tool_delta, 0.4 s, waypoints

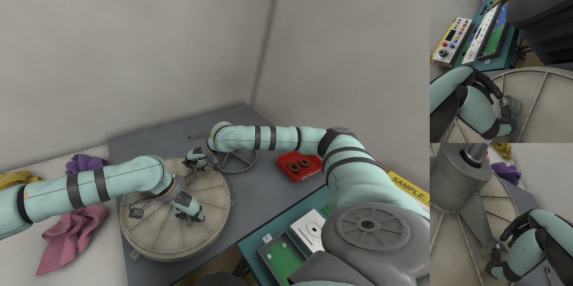R -51 493 386, 0 100 0, -96 0 28, 11, tips 15 23 91, 15 56 91, 6 37 62. L -51 494 204, -1 100 0, -98 -1 20, 9, tips 14 -23 90, 15 -53 91, 6 -37 57. Base. Head -30 38. Camera 561, 3 68 73, 100 -4 0

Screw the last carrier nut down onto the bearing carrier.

R500500500500500500501t500500500i501500500m500500500 L502501500501500405502t500500500i500497501m500500505 B500500500 E499500
